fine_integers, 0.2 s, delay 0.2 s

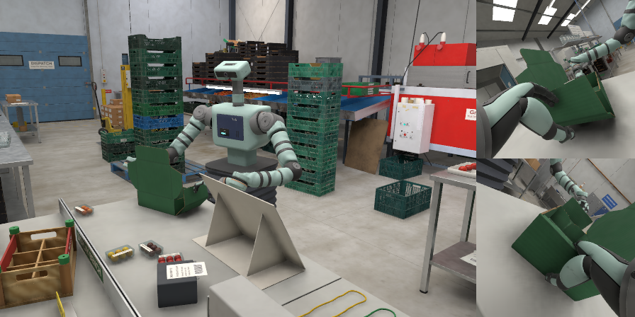R 501 -160 17, 0 21 -98, 2 98 21, 6, tips 12 31 103, 18 49 104, 3 50 105. L 471 176 104, 1 -60 -80, -51 69 -52, 54, tips 13 -6 105, 18 -72 105, 4 -73 105. Base. Camera 1588 1293 655, -75 -62 -24, -64 77 1
50128,-15982,1694,-262,-31239,-3301,566,1246,3139,10340,1819,4890,10449,346,5039,10456,47072,17613,10436,7457,-27370,9177,5406,1310,-608,10480,1787,-7219,10539,351,-7329,10530,0,0,0

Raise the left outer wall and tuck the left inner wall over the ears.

50133,-15970,1645,-271,-31252,-3311,0,1357,3968,10077,1745,4465,10316,365,4828,10317,48211,14482,11212,3503,-29107,9483,5492,1317,-595,10480,1855,-7416,10537,340,-7365,10532,0,8,0
